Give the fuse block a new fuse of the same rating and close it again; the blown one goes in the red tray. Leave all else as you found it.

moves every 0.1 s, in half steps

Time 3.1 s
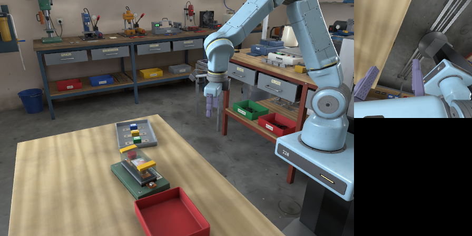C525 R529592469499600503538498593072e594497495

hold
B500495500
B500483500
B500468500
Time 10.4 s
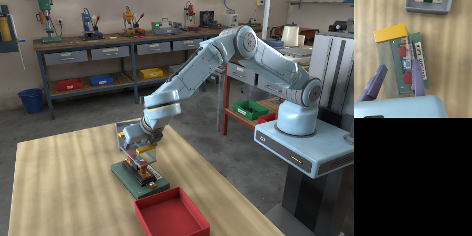C525 R469605435465579550582500558053e543536462

R552500528
R578504540
R591516545
R595526551e531446536
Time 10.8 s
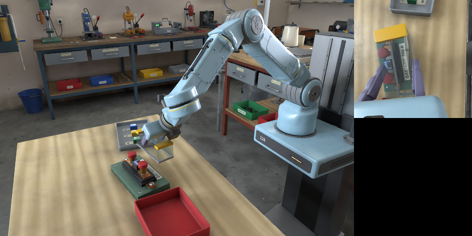C525 R484607443464579550581500558053e550523469

R592536550e524460530
R583546545502500501500e517474520
R576554539
R547562524
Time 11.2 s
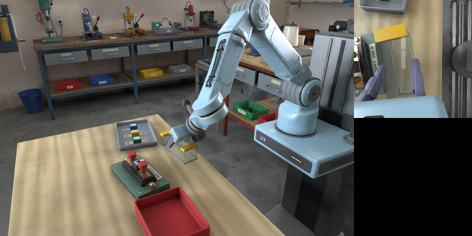C525 R503617453464578550581500558053e554517474

R518566509
R504554501
R501528498
R501512498
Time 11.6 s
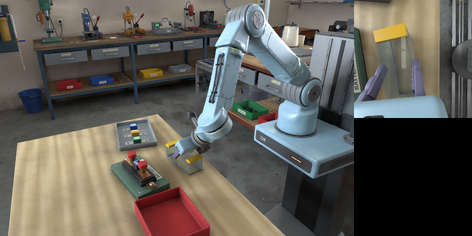C525 R505628455464578551581500558053e550522471

hold
hold
R500500500500500500519
hold
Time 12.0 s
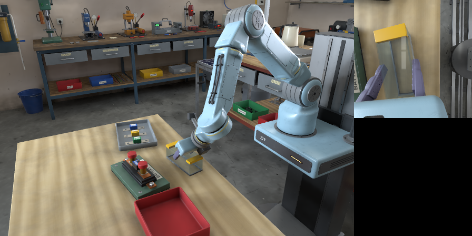C525 R505628455464579550581500558053e550522471

hold
hold
hold
hold
R505494506
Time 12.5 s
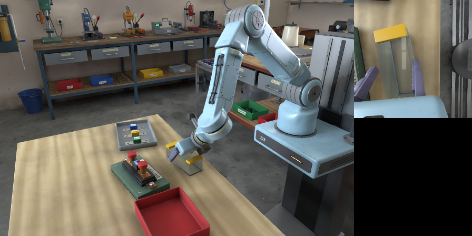C525 R505628455464579550581500558072e550522471

R510484509
R508464507
R502446501498506499500
R486438490493530496500
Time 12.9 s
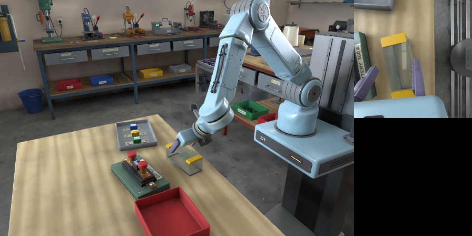C525 R506619455467580551584500554072e554517474

R475442480486558492468
R474460476476574491500e471520521
R480476477469578493500
R482490482470568495500
